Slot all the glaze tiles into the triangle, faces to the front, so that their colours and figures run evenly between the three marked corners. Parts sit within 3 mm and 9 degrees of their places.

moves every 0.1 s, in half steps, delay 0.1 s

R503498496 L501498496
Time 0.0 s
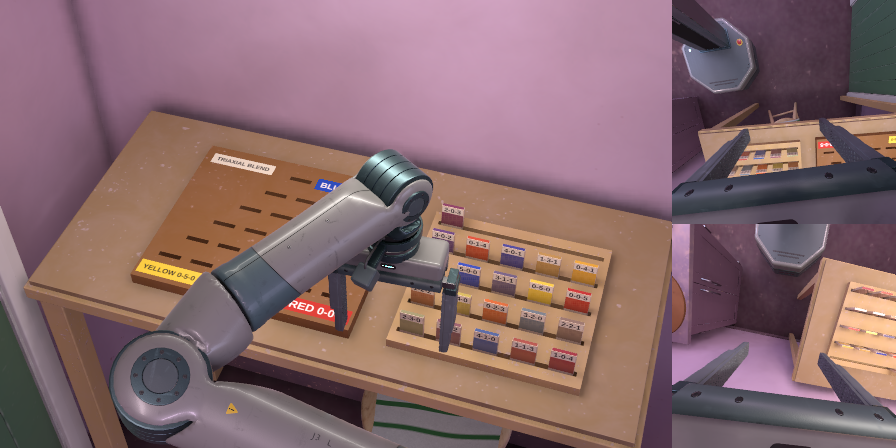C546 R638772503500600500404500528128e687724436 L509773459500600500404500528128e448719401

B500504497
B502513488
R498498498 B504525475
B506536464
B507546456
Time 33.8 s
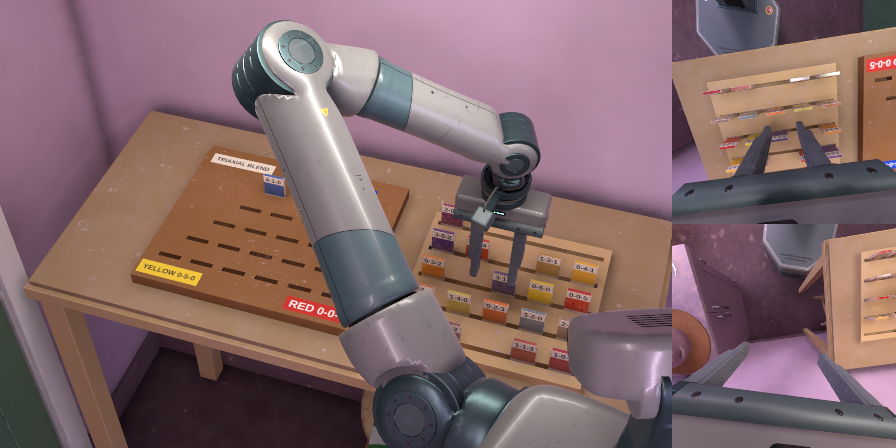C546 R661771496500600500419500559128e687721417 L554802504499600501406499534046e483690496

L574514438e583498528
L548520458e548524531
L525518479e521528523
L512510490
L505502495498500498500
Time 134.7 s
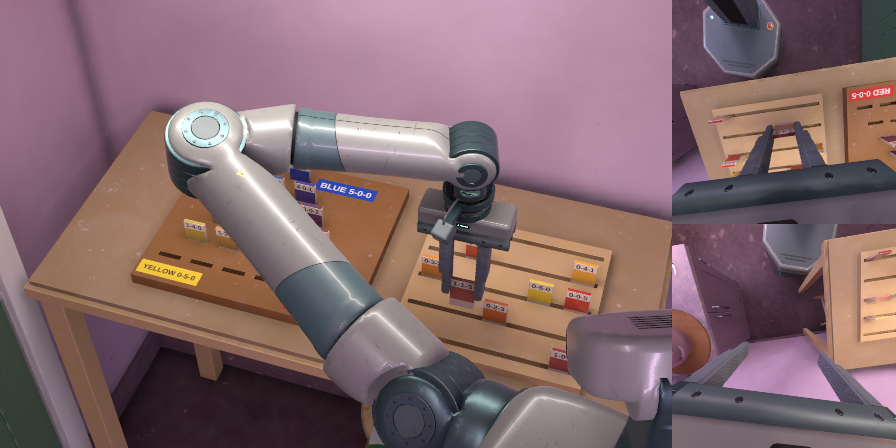C546 R661771496500600500419500559128e686721417 L532795498502600499406502534037e446726489

L379500568
L379500568
L377500567
L377500567e472606456
L378502565e478576458
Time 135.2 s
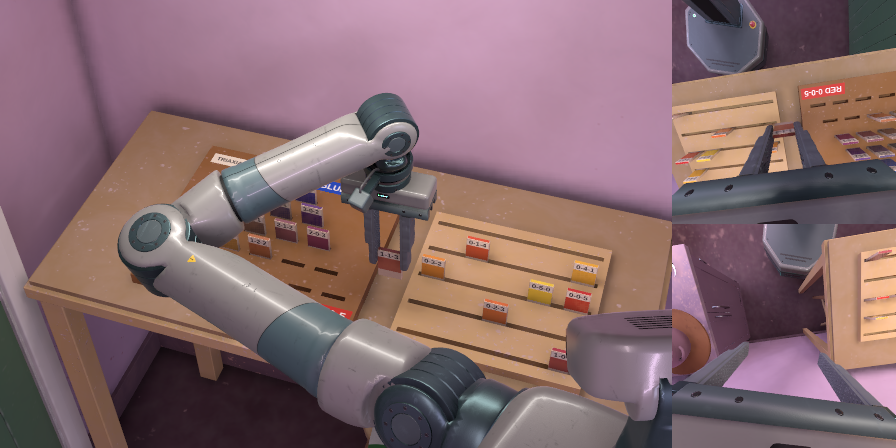C546 R661771496500600500419500559128e687721417 L505796514502600499406502534037e433757477

L378502565501500504500e477540460
L377502567e475514462
L379508568e477496466
L386520563e480492471
L412544548e484502473
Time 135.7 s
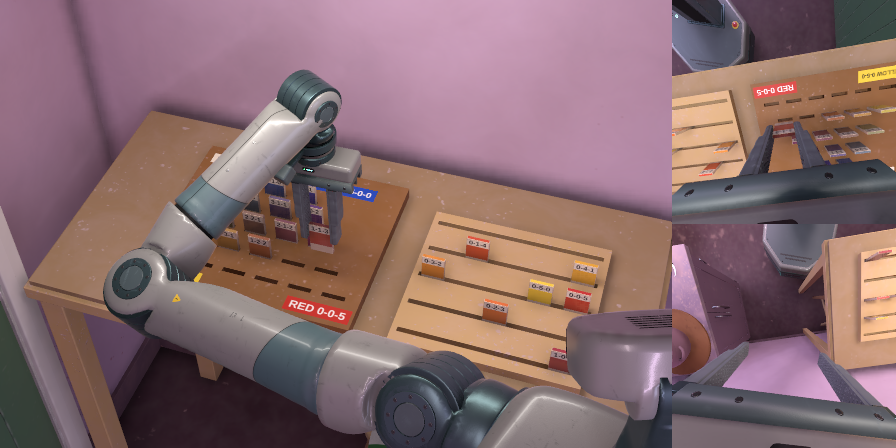C546 R661771496500600500419500559128e687721417 L479798528502600499406502534037e428763468

L441562532e489512478
L469562516e492514483
L487550506e495510489
L496528499e497504493
hold
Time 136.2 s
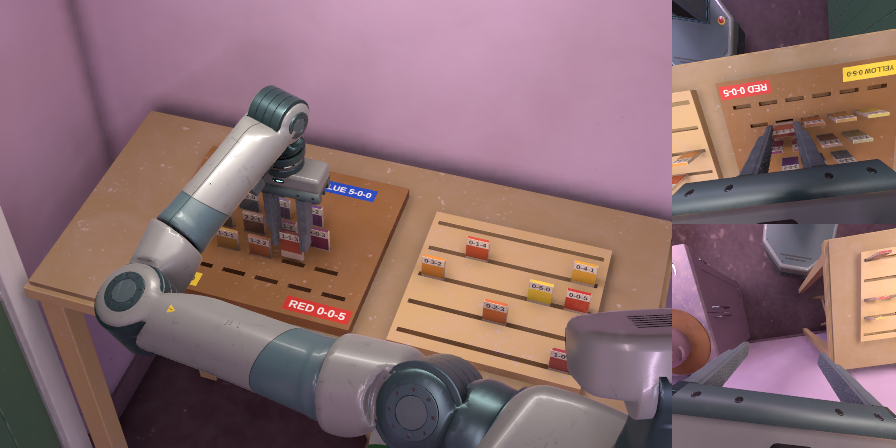C546 R661771496500600500419500559128e687721417 L472810533500600500406500534037e427765465

hold
hold
L500498498
L500502498
L500506498
L500510498
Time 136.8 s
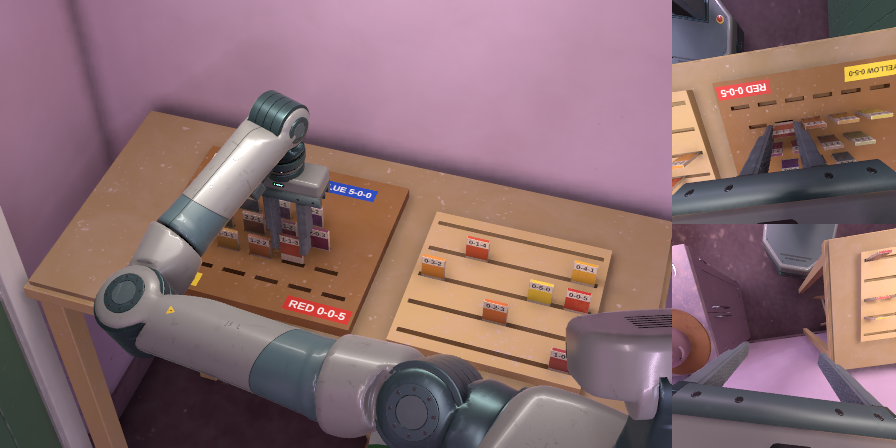C546 R661771496500600500419500559128e687721417 L472811533500600500406500534037e426765464

L500510498
L500510498
L500510498
L501512496
L501512496
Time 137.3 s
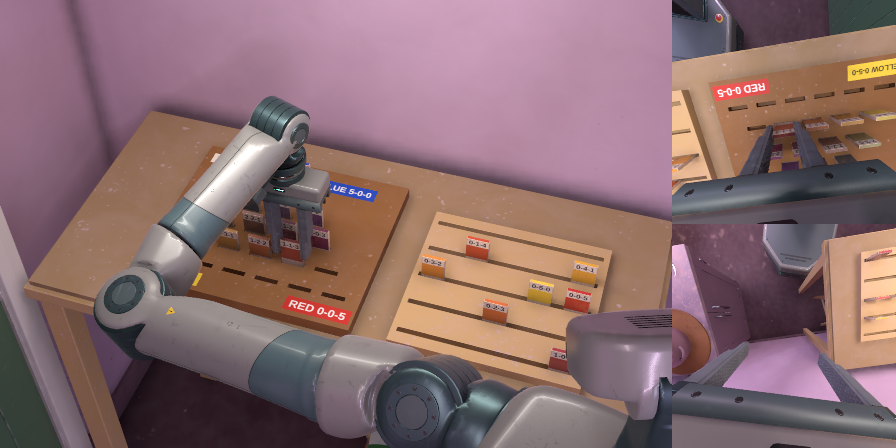C546 R661771496500600500419500559128e687721417 L472814533500600500406500534037e426766464

L500512498
L500508498
hold
hold
L501500496500500500510
L501500496500500500509
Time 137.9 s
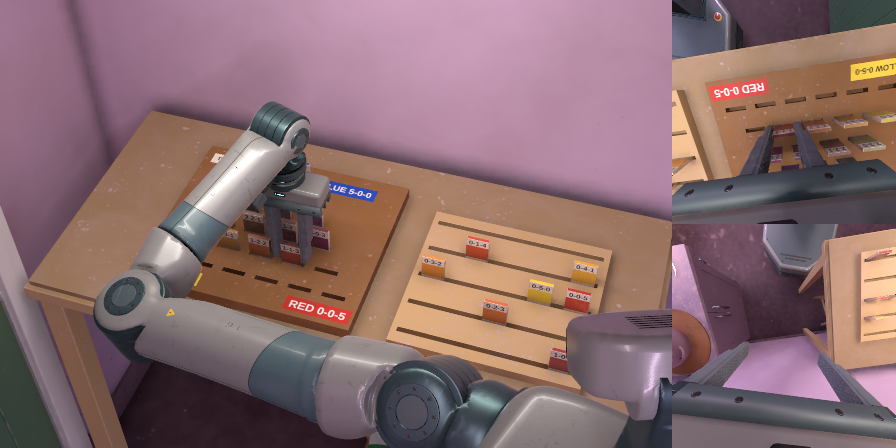C546 R661771496500600500419500559128e687721417 L472815533500600500406500534037e426767463

hold
hold
L500490498
L500470498
L505448497
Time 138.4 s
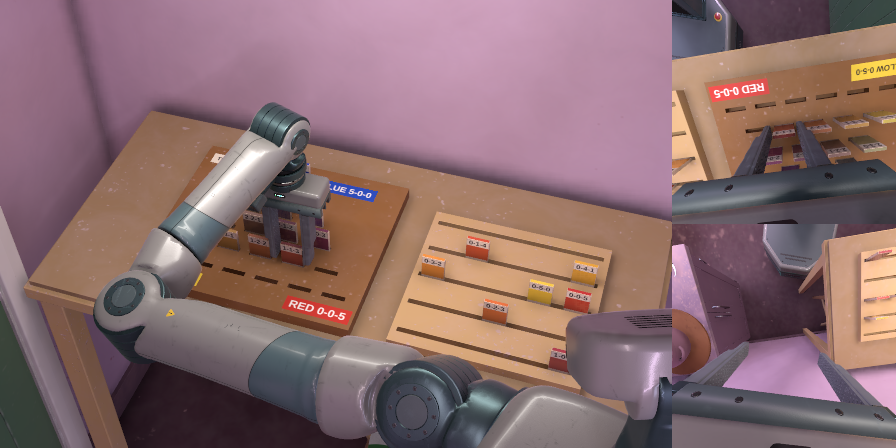C546 R661771496500600500419500559128e687721417 L472814533500600500406500534046e426766464

L518434488
L538432477
L571448458
L597468443e508466525
L615486433
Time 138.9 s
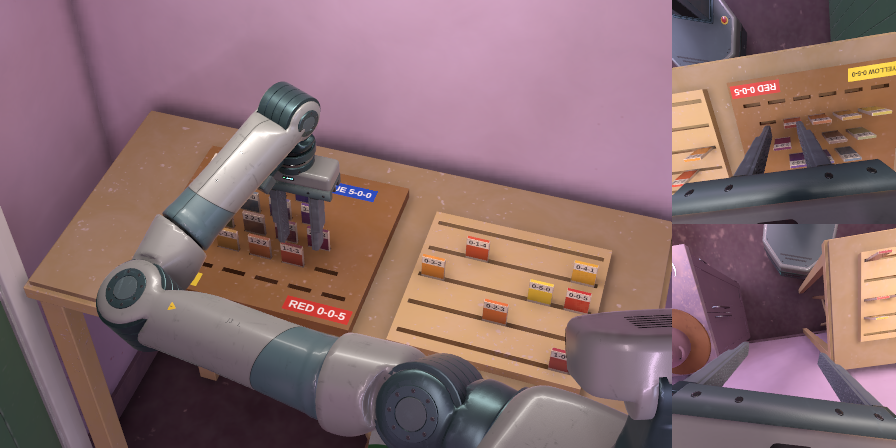C546 R661771496500600500419500559128e687721417 L482803527500600501406500534046e428763468

L621494430
L621498428
L621498428
L623498429
L623498429
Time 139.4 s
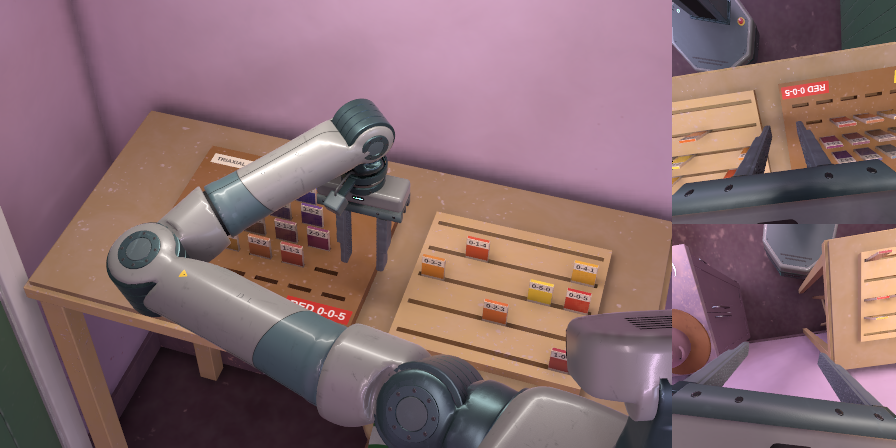C546 R661771496500600500419500559128e686722417 L509802513499600501406499534046e433751478

L623498429
L623498429
L623498429e598400579
L623500429
L626500427e631394573
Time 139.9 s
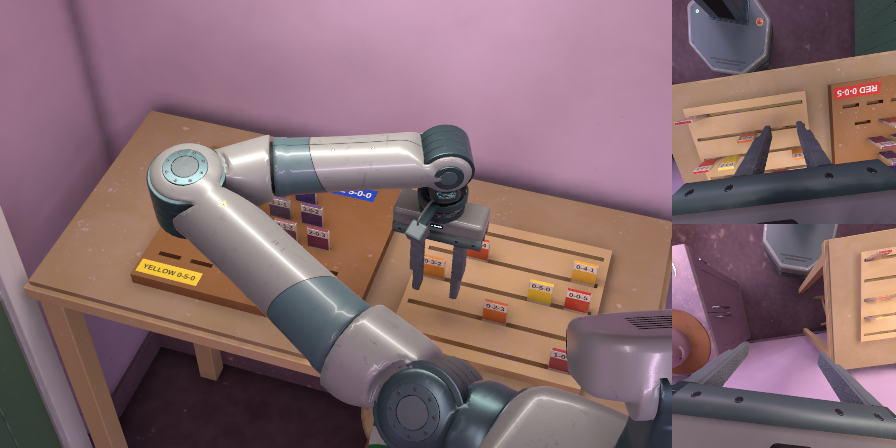C546 R661771496500600500419500559128e686721417 L536802498499600501406499534046e452728494

L626500427e646388565
L625498429e658400557
L623500429e670402542
L619504432e672412528
L606508438e657434520
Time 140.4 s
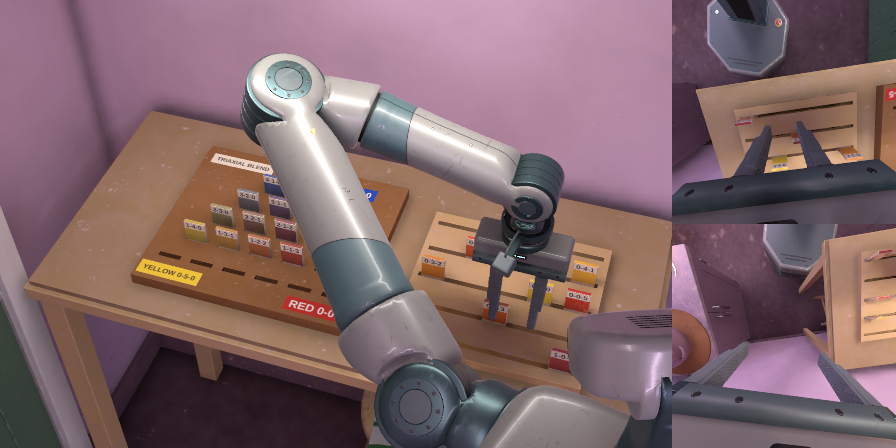C546 R661771496500600500419500559128e686721417 L560802484499600501406499534046e487704506

L577514454e617470515
L549520471e575496513
L524516485e537506509
Le513508506
hold
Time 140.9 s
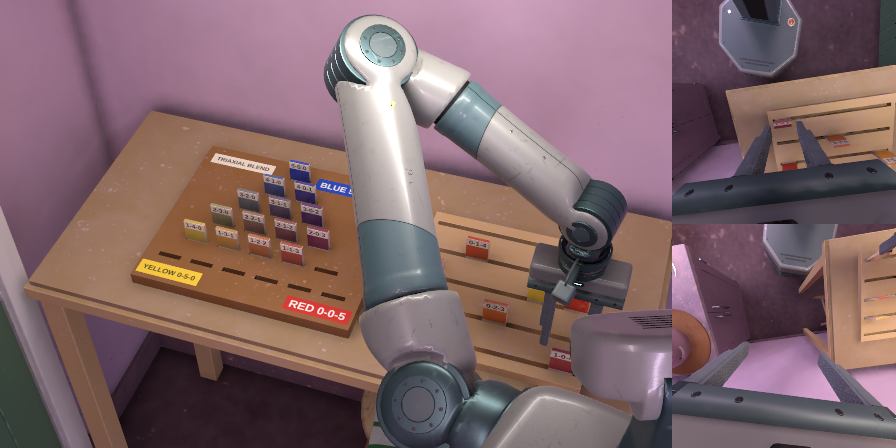C546 R661771496500600500419500559128e686721417 L573806477500600500406500534046e504700508

hold
hold
L502518498
L502540498
L500554498
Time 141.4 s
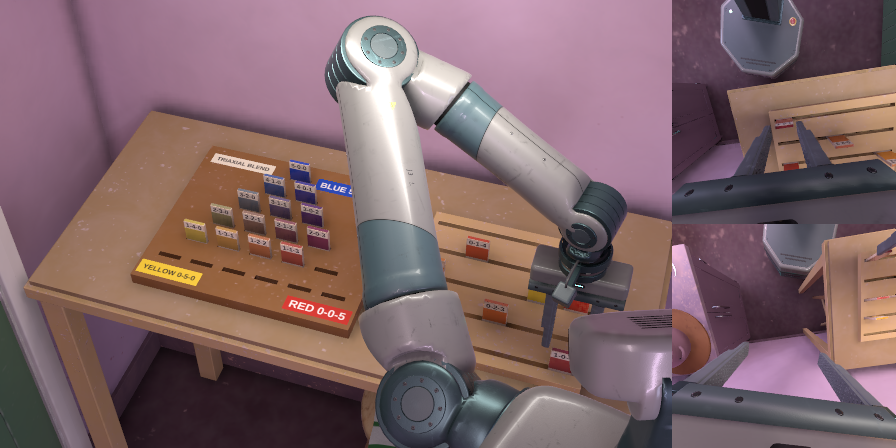C546 R661771496500600500419500559128e686721417 L573807477500600500406500534046e505702509

L500552498
L501534496
hold
hold
L501498496500500500483
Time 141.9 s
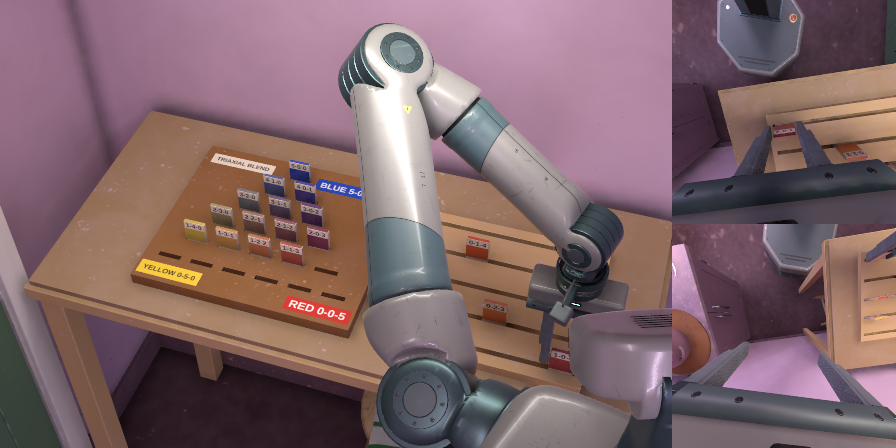C546 R661771496500600500419500559128e686721417 L573816477500600500406500534046e508706511

L500498498
hold
hold
L500494498502500500491
L500472498e490492497
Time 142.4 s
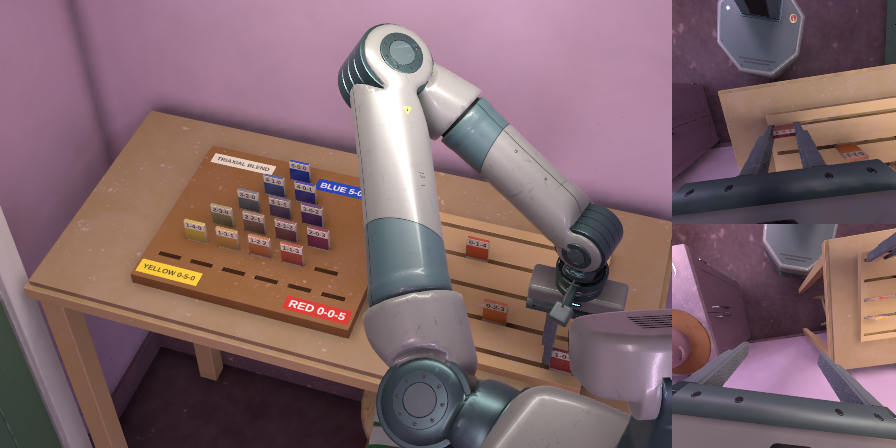C546 R661771496500600500419500559128e686721417 L573816477500600500406500534037e508706511

L498446498
L492418501
L481404507
L450414525e399482469
L419438543e365516471
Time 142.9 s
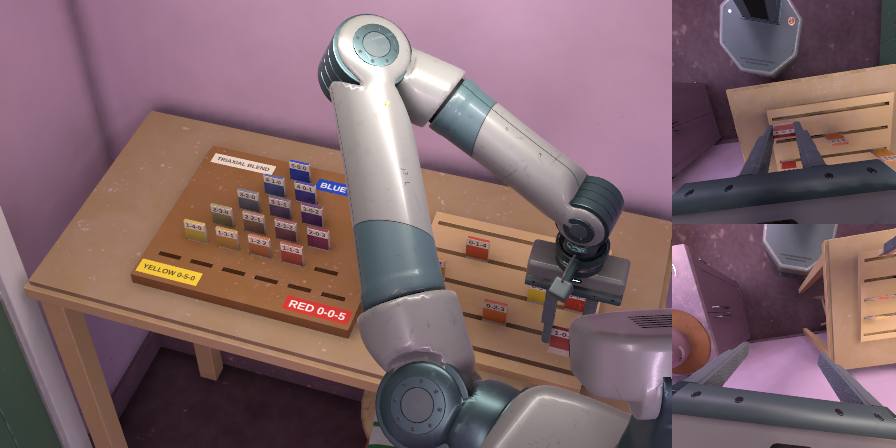C546 R661771496500600500419500559128e686721417 L570800479500600501406500534037e497698505

L395466558e342550472
L383486566
L379496568
L380500566
L380500566e372604447
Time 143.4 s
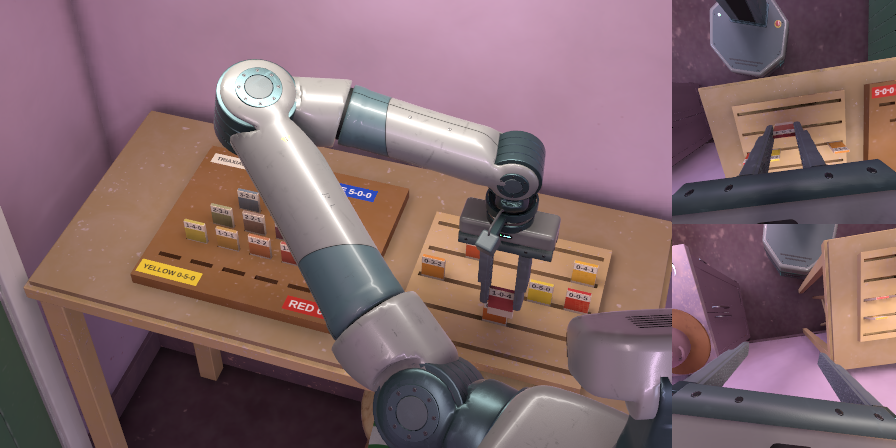C546 R661771496500600500419500559128e686721417 L543796495501600500406501534037e461713496

L382500566e385616445
L379500568
L379500568
L379500570
L379500568
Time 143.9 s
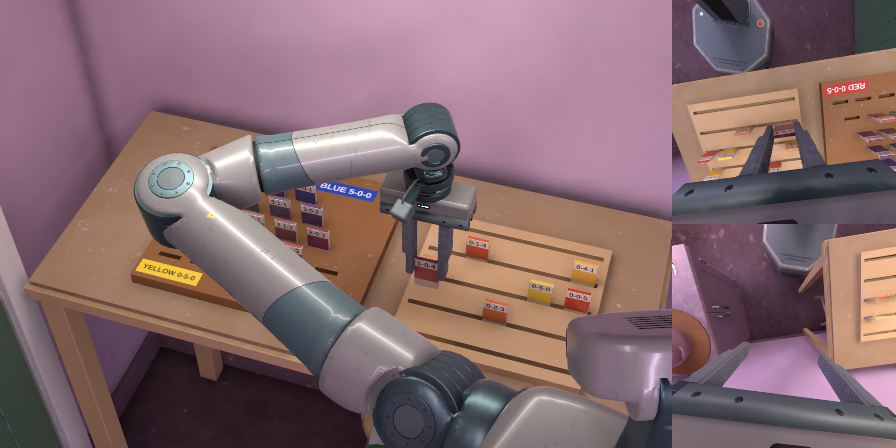C546 R661771496500600500419500559128e687722417 L516796510502600500406502534037e438741483

L377498567
L377500567e472582458
L379508568
L386522563
L412544548e484534469
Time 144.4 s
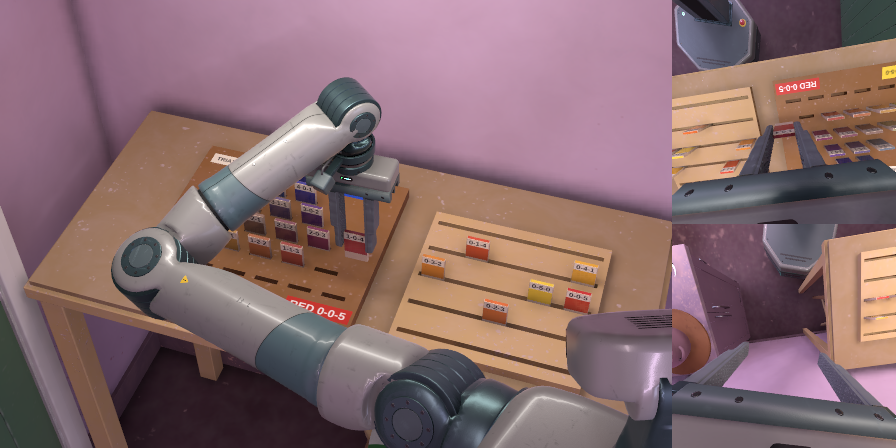C546 R661771496500600500419500559128e687721417 L491798525502600499406502534037e431761473

L443562530e486518474
L469562516
L487548506
L496526499
L500510498
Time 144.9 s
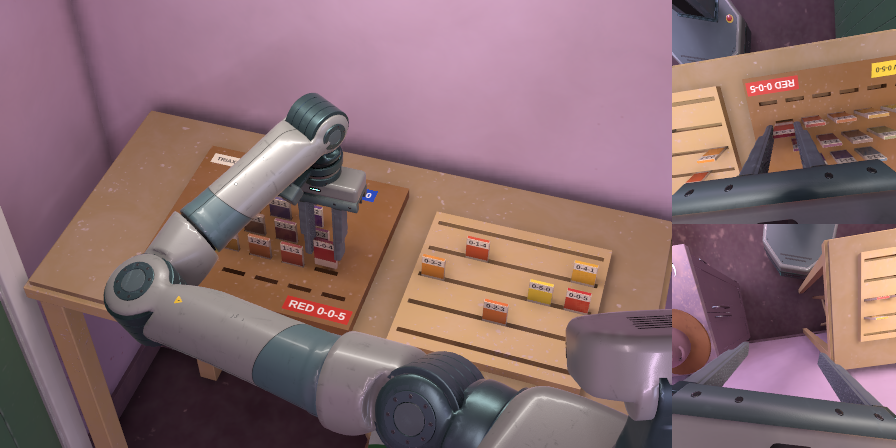C546 R661771496500600500419500559128e687722417 L485809528500600500406500534037e429765469

hold
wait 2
L500500498
L498504498
L499508496
L499510496
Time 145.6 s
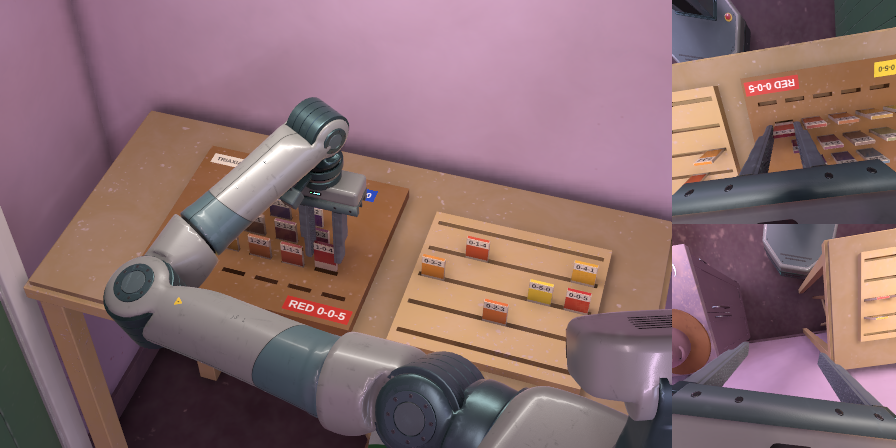C546 R661771496500600500419500559128e687721417 L485810528500600500406500534037e429766468

L501512496
L500512498
L500510498
L500510498
L501510496
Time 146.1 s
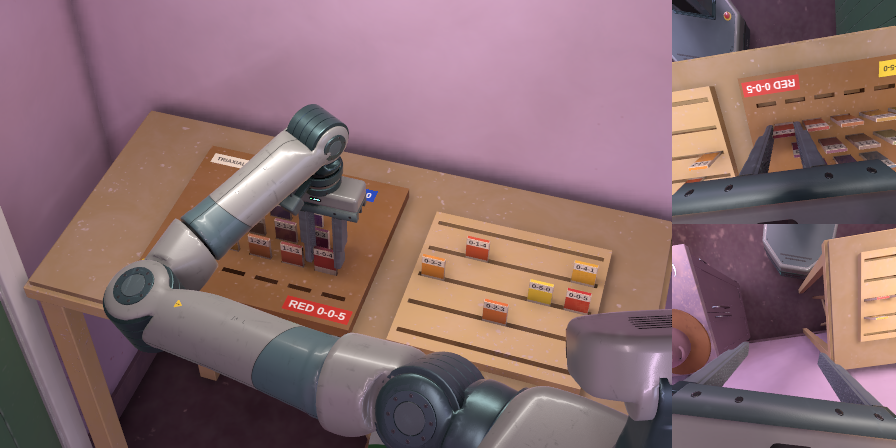C546 R661771496500600500419500559128e687721417 L485814528500600500406500534037e429767467

L501510496
L500506498
L500502498
hold
hold
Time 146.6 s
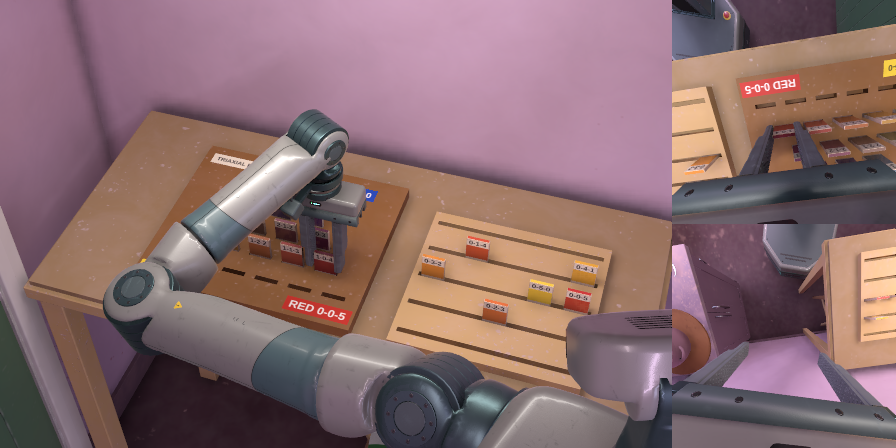C546 R661771496500600500419500559128e687721417 L485815528500600500406500534037e429767467

L500498498500500500510
L500498498500500500509
hold
hold
L501484496
L501464496
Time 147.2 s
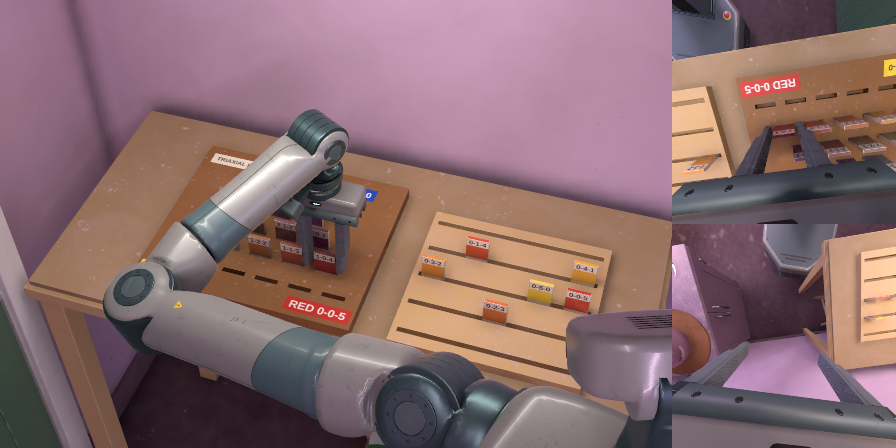C546 R661771496500600500419500559128e687722417 L485815528500600500406500534046e429767467

L508444497
L521434493
L548438487
L584454480
L611474473
